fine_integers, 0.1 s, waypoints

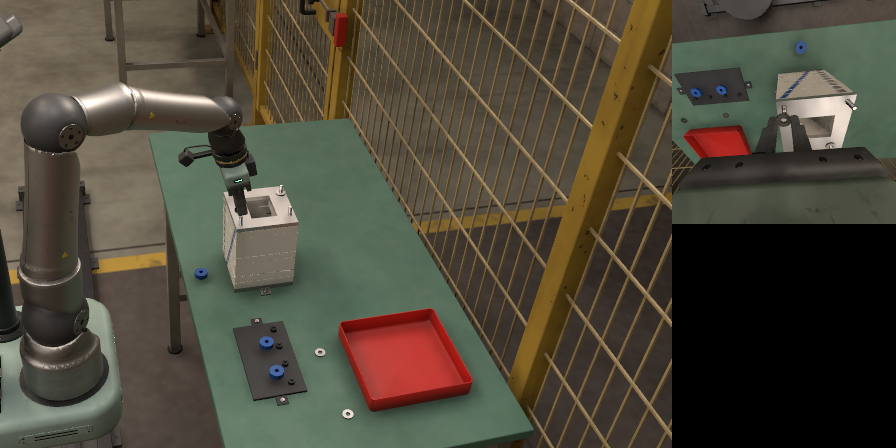R 423 196 236, 19 0 -98, 0 100 0, 19. Base. Camera 104 -1162 1281, 29 74 -61, 95 -30 10
42257,19603,23633,33,29554,27,1936,0,0,0

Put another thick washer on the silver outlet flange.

42467,19628,23074,260,29496,13,46,6,65,0
